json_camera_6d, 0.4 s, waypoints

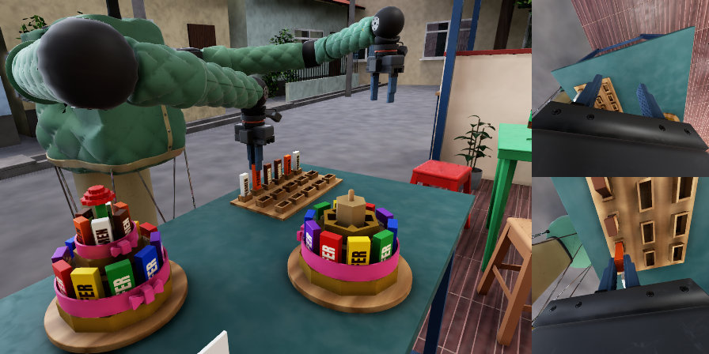R -30 -33 955, 4 94 34, 78 18 -59, 13. L 358 -245 1003, 4 94 34, 38 30 -88, 62. Base. Camera 391, -4 -94 -34
{"right": {"position": [-0.030, -0.033, 0.955], "rotation": [0.620, -0.287, 0.731, 0.784, 0.184, -0.593], "gripper": 0.013}, "left": {"position": [0.358, -0.245, 1.003], "rotation": [0.925, -0.162, 0.344, 0.379, 0.300, -0.876], "gripper": 0.062}, "base": [0.000, 0.000, 0.000]}

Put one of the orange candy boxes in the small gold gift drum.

{"right": {"position": [-0.022, -0.060, 0.913], "rotation": [0.742, -0.251, 0.622, 0.669, 0.230, -0.706], "gripper": 0.009}, "left": {"position": [0.357, -0.245, 1.002], "rotation": [0.928, -0.161, 0.337, 0.371, 0.299, -0.879], "gripper": 0.062}, "base": [0.000, 0.000, 0.000]}
